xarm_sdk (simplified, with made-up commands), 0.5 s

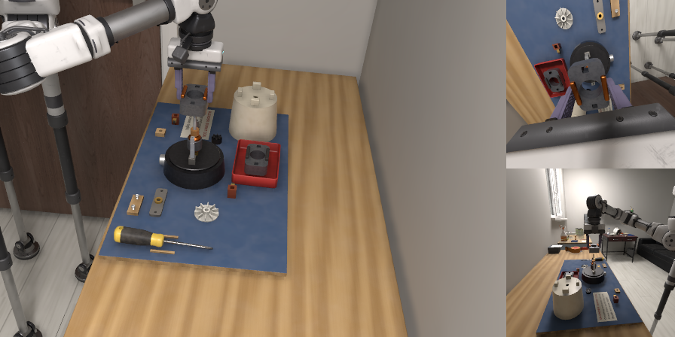R 653 16 224, 0 -1 -100, -94 -33 1, 56. Base. Camera 1122 -900 827, -26 75 -61, 92 38 8
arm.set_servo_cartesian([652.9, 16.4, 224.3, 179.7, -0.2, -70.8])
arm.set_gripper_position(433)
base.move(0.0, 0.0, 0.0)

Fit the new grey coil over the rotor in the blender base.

arm.set_servo_cartesian([653.2, 16.4, 180.7, 179.7, -0.2, -70.9])
arm.set_gripper_position(356)
base.move(-0.1, -0.3, 0.0)
